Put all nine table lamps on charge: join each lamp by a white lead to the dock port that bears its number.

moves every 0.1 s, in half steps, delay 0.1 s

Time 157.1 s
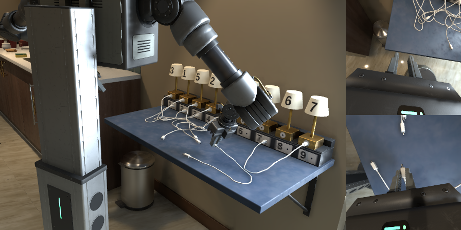C520 R550638553479589540588500547012e561568466 L414604636545582535561500421025e319528614

R594486477502542500500
R594486477500544498500
R592486475500544500500
R592486475500542500500
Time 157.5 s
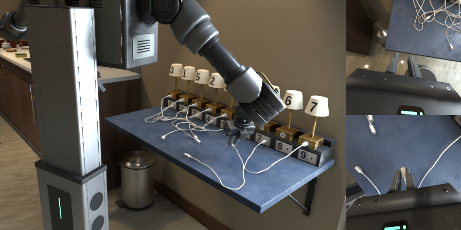C520 R571635548493589545599500516012e564562457 L413604636545582535561500421025e319528614

R594486475500542500500
R594486477500542498500
R594486477500542498500
R592486477500542500500
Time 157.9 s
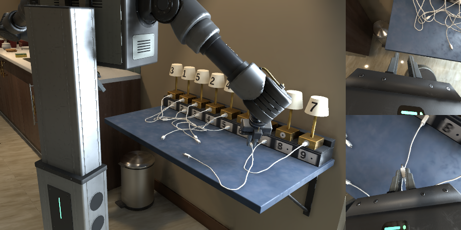C520 R587633544504589545600500491012e565559455 L413604636545582535561500421025e319528614

R592484477500542500500e504494500
R592484477500542498500
R592486477498542498500
R592486477498542500500
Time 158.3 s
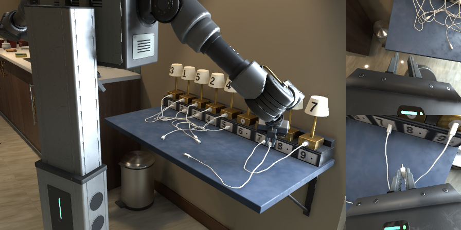C520 R605630539517589543593500463012e566557454 L413604636545582535561500421025e319528613

R594486475500544500500
R594486475500544500500
R592488477500542498500
R597496486500538498500
